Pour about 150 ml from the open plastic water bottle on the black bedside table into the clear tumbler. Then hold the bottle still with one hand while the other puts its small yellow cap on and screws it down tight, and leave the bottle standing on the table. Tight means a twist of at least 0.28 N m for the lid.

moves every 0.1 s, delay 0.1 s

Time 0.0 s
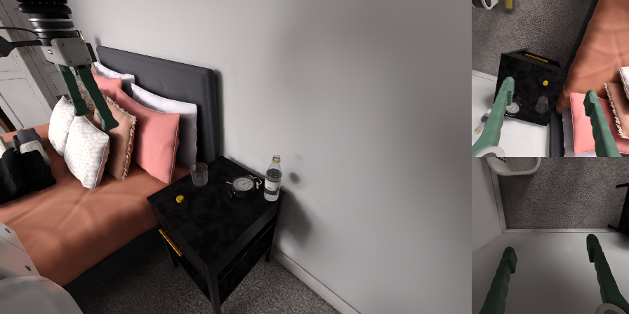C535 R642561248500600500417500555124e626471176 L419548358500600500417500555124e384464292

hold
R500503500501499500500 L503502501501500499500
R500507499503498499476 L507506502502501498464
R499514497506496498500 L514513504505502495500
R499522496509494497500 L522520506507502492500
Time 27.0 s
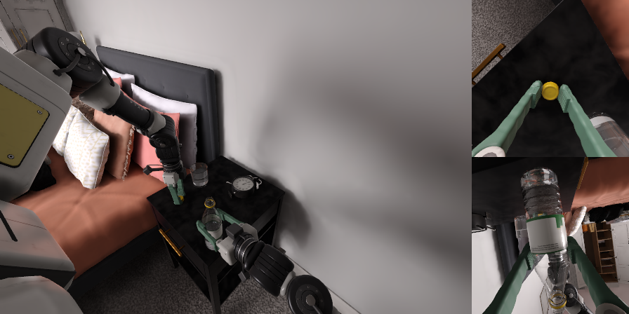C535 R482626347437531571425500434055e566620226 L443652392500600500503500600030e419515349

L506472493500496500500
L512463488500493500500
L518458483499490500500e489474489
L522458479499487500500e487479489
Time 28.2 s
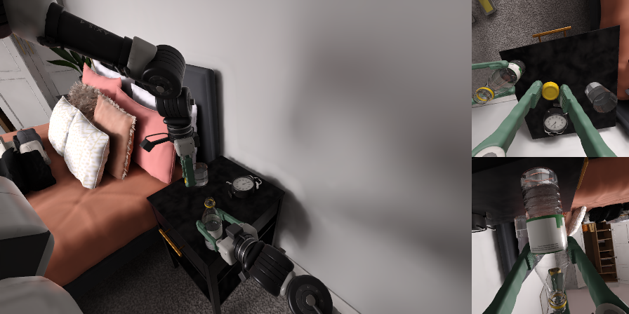C535 R482626347437531571425500434055e566620226 L469598363500600501449499586030e409486334

L526479468498487500500
L528491466499488500500e512501504
L527500468499488500500e511510510
L524505472499490499500e512513512
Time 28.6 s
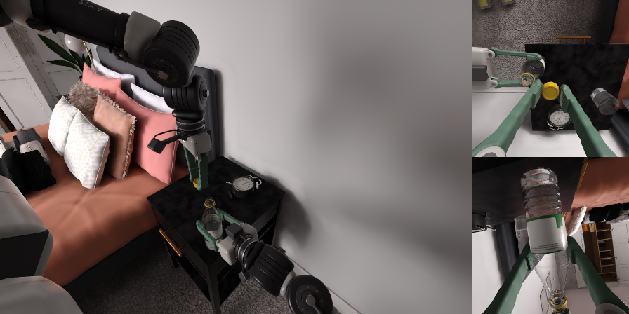C535 R481626347437531571425500434055e566620227 L479594350499600501435499576030e414485334

L517508480499493499500e510511510
L509510489
L504509496500499499500
L501506499
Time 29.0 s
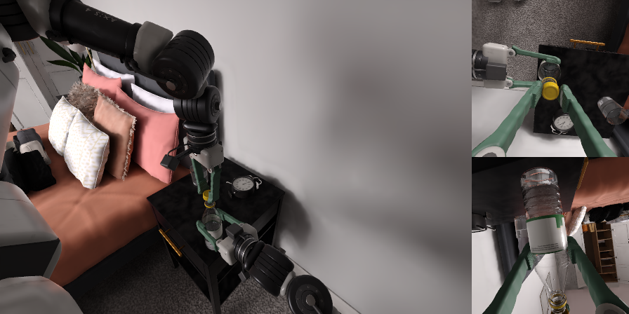C535 R482626348437531571425500434055e566620226 L484598345500600500430500572030e418489338

L500503500
hold
hold
L500501500
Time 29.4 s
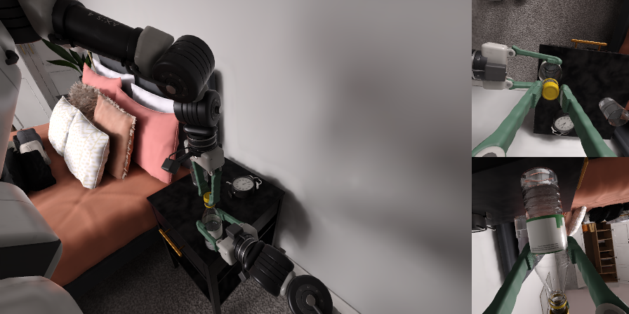C535 R482626348437531571425500434055e566620226 L484599345500600500430500572030e418489338

L501502500
L501503500
L500503500
L500503500
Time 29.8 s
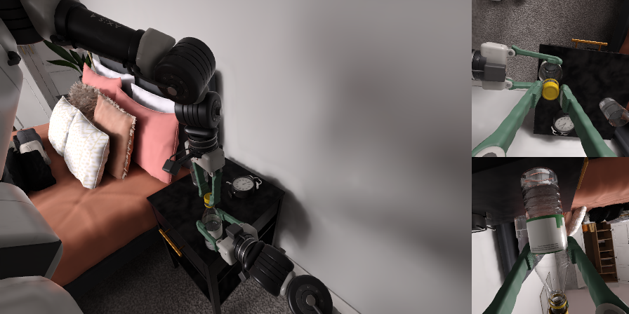C535 R482626348437531571425500434055e566620226 L485600345500600500430500572030e418490338

L500503499
L500502499
L500501500
hold
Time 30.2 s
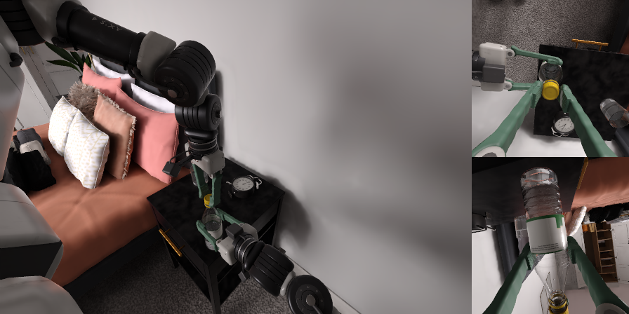C535 R482626348437531571425500434055e566620226 L485601345500600500430500572030e419490338

hold
L500501500
L500503500
hold
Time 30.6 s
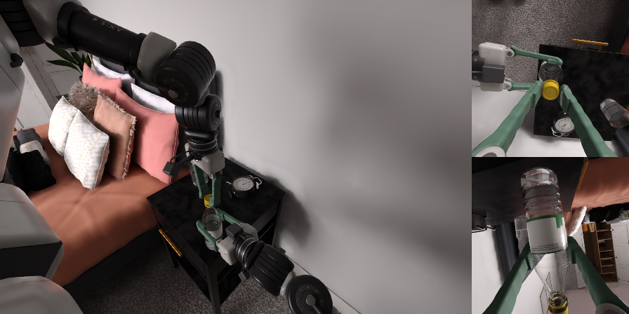C535 R482626348437531571425500434055e566620226 L485602345500600500430500572030e419490339

L500501500500502500500
L500500500500513500500
L500501500500527500500
L500501500500537500500
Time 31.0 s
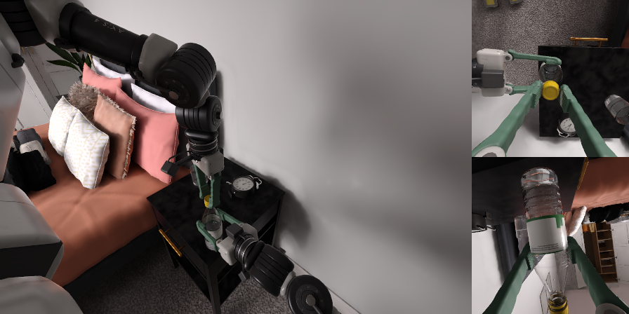C535 R482626348437531571425500434055e566620226 L485602345500600500453500588030e419490338

L500501500500543500500
L500501500500546500500
L500501500501546500500e501497499
L500501500501546500500
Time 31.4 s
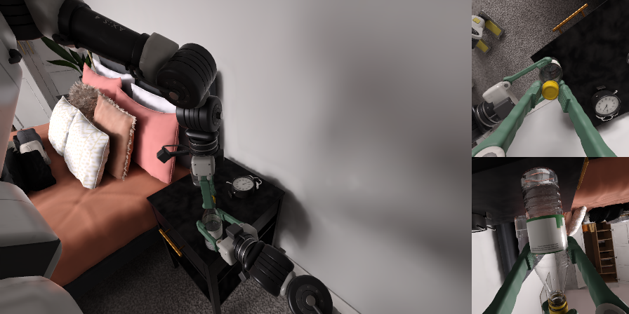C535 R482626348437531571425501434055e566620226 L485602344500600500512500599030e420488338

L500501500500546500500
R500500500 L500501500500546500500
L500501500501546499500
L500501500501546499500
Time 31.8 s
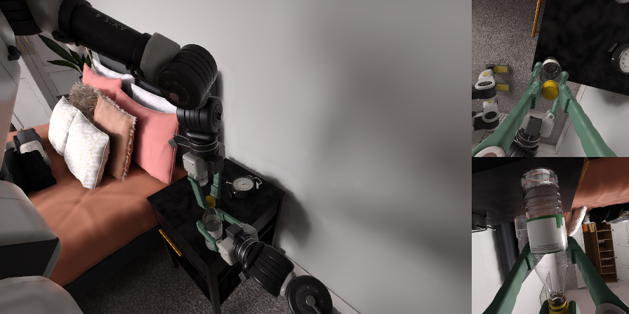C535 R482627348437531571425501434055e566620226 L484602344500600499574500567030e421486336

L500501500500546500500
L501501501500546499500e500498498
L500500501501546499500
L500501500501546499500
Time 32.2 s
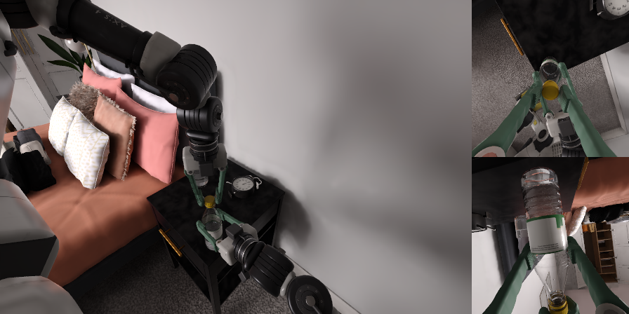C535 R482626347437531571425501434055e566620226 L484602344499600500600501503030e423483335

L500500500501546499500
L500500500501547499500
L500500500500548499500e498499499
L500500500500547499500
